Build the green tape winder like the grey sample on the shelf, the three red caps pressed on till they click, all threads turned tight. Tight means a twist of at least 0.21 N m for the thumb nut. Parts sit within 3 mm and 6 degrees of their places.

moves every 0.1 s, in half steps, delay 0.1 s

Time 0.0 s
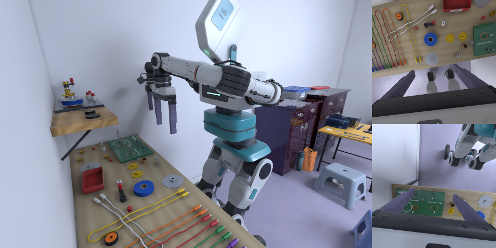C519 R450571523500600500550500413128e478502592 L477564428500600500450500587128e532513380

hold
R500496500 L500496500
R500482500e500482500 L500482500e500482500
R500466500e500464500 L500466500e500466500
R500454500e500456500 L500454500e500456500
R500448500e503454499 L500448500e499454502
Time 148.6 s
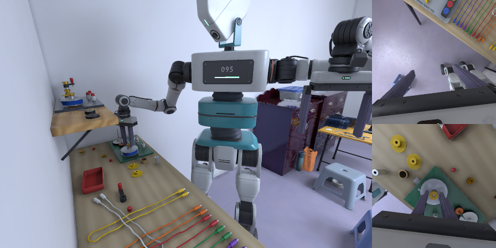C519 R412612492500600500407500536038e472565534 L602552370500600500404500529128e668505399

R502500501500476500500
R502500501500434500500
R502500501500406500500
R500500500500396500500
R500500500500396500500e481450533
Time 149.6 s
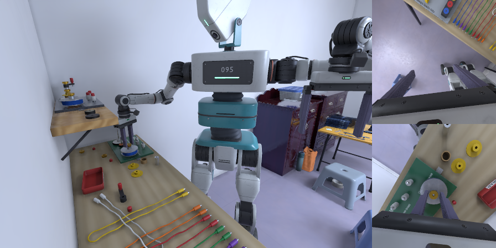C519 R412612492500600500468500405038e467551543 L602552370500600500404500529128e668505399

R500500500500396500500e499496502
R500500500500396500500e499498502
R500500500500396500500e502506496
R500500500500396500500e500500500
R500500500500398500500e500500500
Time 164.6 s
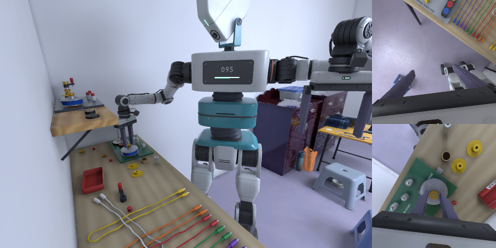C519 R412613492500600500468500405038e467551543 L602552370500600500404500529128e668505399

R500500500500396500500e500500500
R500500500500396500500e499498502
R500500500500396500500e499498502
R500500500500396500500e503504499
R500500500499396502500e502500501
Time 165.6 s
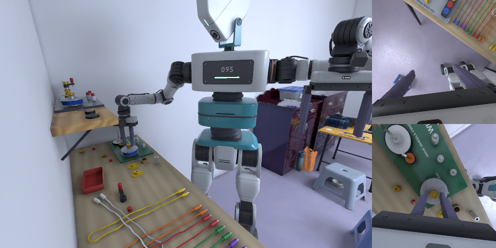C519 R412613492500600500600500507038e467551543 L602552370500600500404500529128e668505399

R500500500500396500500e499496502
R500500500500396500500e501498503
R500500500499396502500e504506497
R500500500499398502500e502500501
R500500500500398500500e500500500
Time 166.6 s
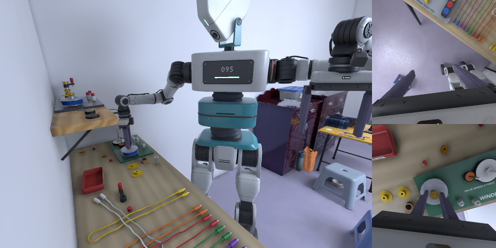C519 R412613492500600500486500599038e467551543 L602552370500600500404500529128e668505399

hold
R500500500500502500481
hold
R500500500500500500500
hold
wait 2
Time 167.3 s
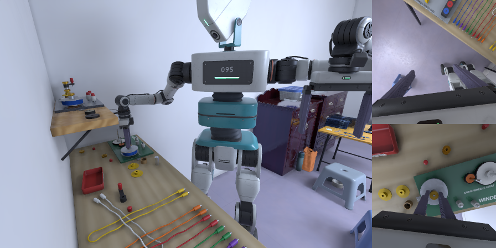C519 R412613492500600500484500599028e467551543 L602552370500600500404500529128e668505399

R501500498500508500500
R501500498500544500500
R501498498500584500500e516542477
R501498498500604500500
R501498498500606500500e512534477
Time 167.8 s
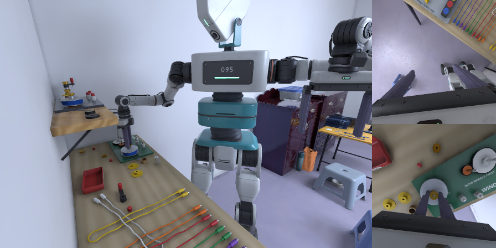C519 R412613492500600500526500596028e470558539 L602552370500600500404500529128e668505399

R501498498500606500500e506516488
R501498498500608500500e503508495
R499498497500608500500e500500500
R499498497500606500500e499498502
R499498497500606500500e500502500
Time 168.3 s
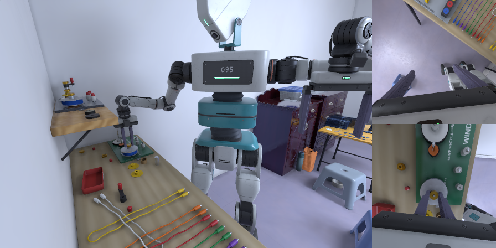C519 R413613492500600500592500538028e471560537 L602552370500600500404500529128e668505399

R499498497500606500500e499504497
R499498497500606500500e500500500
R499498497500606500500e499498502
R499498497500606500500e498500499
R497498496500606500500e498502499
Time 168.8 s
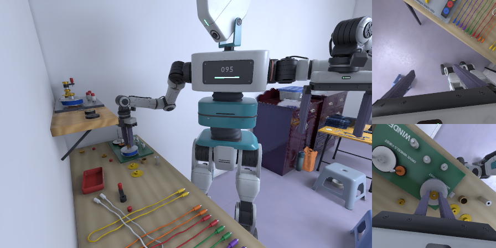C519 R413613492500600500582500443028e471560537 L602552370500600500404500529128e668505399

R497498496500606500500e498500499
R496498498499606502500e499498502
R496498498499606502500e501502498
R496498498500606500500e499504497
R496498498500608500500e498500499
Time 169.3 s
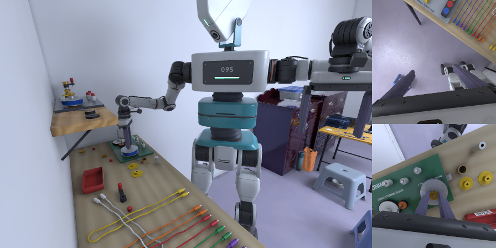C519 R413613492501600500495500400028e471561537 L602552370500600500404500529128e668505399

R498498499502608501500e499498502
R498498499502606501500e500502500
R498498499500606500500e499504497
R498498499500606500500e500500500
R498498499500608500500e499498502
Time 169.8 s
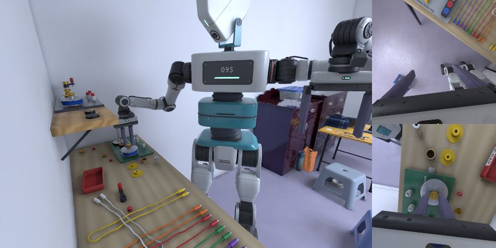C519 R413613492501600500409501459029e471561537 L602552370500600500404500529128e668505399

R498498499500608500500e504508493
R498498499500600500500
R499500502500564500500
hold
hold
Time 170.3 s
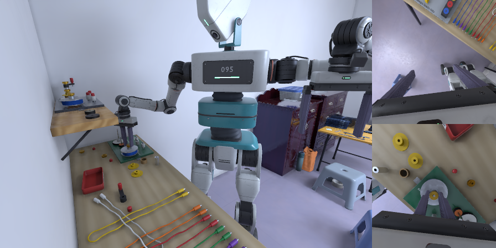C519 R412613491500600499406501535029e472565533 L602552370500600500404500529128e668505399

hold
R499500502502500501512
hold
hold
hold
R500500500500500500500
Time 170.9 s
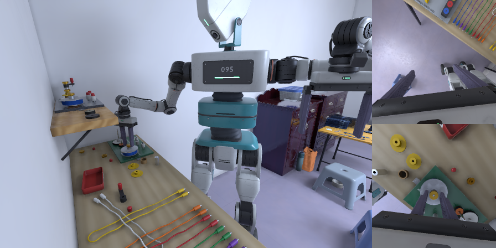C519 R412613492500600500407500536041e472565533 L602552370500600500404500529128e668505399

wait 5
R501502498
hold
hold
hold
R504484500497498501500e500492509
R509470496495496502500e501482521
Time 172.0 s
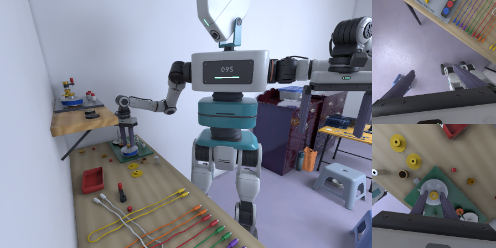C519 R412613492500600500407500536041e472565533 L602552370500600500404500529128e668505399

R514474478489490503500e506478523
R516486456481484506500e516492513
R515500431477478506500
R512512412474476507500
R516522405472476506500
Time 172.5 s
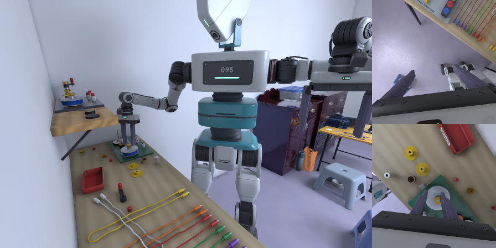C519 R416608482497599487403500524041e474563536 L602552370500600500404500529128e668505399

R524530411471478503500
R534538430474480502500
R537540451477484501500
R527536474484490501500
R514530489493494501500
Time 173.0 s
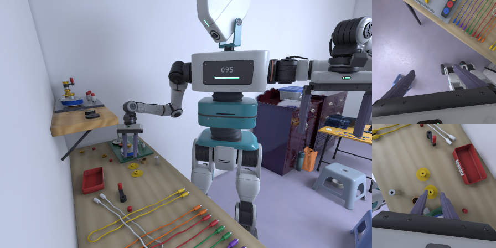C519 R424618461499592461400500504041e485571530 L602552370500600500404500529128e668505399

R505518498
hold
hold
hold
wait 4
R500510496
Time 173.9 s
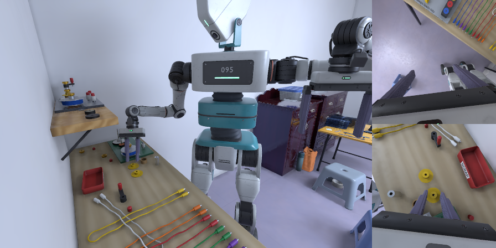C519 R425621460499592460400500502041e486571530 L602552370500600500404500529128e668505399

R499522488
R501524489
R501520494
hold
R500504500
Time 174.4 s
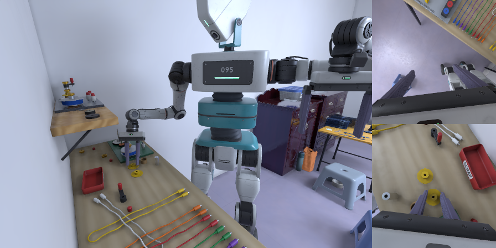C519 R425626458499592460400500502041e486572529 L602552370500600500404500529128e668505399

hold
R502500501498500499475
hold
hold
hold
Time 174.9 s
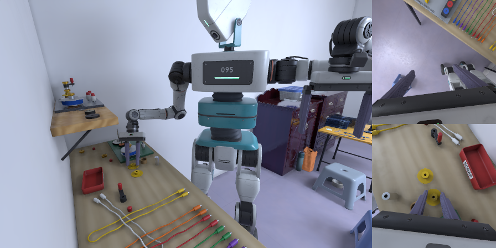C519 R425626458500591459400500502041e487572529 L602552370500600500404500529128e668505399

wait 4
R500500500500500500490
hold
hold
R500482500
R498462504e487488511
R493442510502500501500
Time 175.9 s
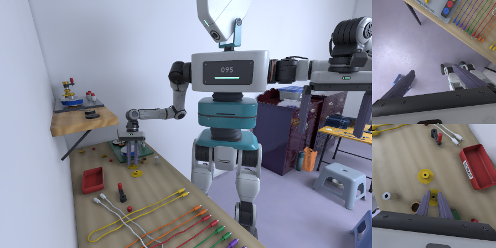C519 R425623458500591459400500502023e486571530 L602552370500600500404500529128e668505399

R485430519
R467440537504498500500
R451458556
R438472567503500499500
R433478573504502500500
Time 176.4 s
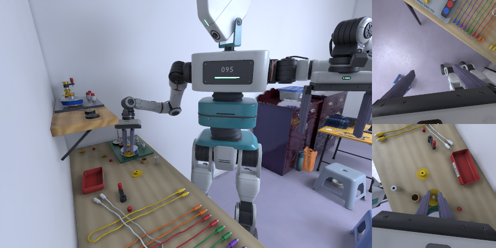C519 R417609468500592461400500501023e477565534 L602552370500600500404500529128e668505399

R434478574
R437476578
R441472582
R448470583
R455472587499502502500
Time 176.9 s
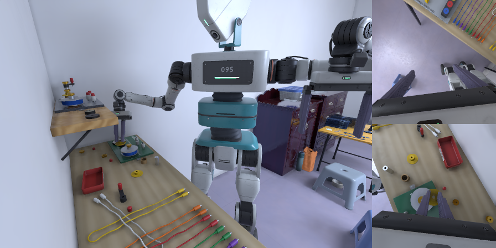C519 R399602490500593462400500502023e468558539 L602552370500600500404500529128e668505399

R460474590497500501500
R469484590497500501500
R479498588497500501500
R488520570
R495538549500500500500
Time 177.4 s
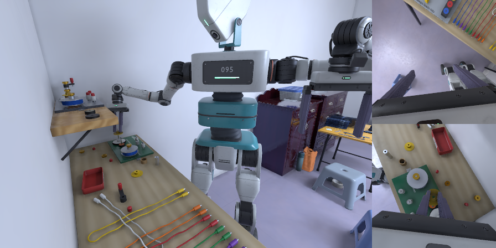C519 R391597512500591459400500502023e465552542 L602552370500600500404500529128e668505399

R500540527
R502532510
R501518503
R500506500
hold
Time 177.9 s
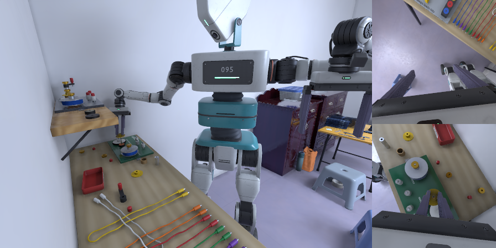C519 R391606519500591459400500502023e465553541 L602552370500600500404500529128e668505399

hold
R501502498
R501506498
R501508498
R500510500
R500514500
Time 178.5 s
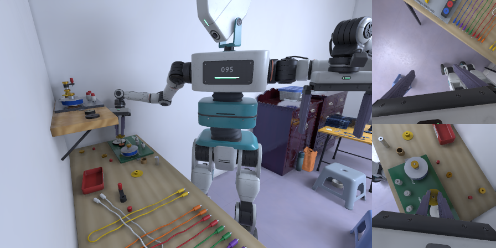C519 R391607519500591459400500502023e466553541 L602552370500600500404500529128e668505399

R500518500
R500520500
R500518500
R500510500
hold
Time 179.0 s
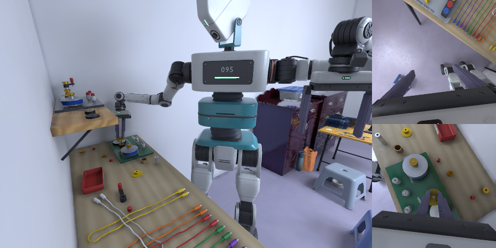C519 R391612519500591459400500502023e466555540 L602552370500600500404500529128e668505399

hold
R500520500
R500540500
R500540500
R500530500500500500512
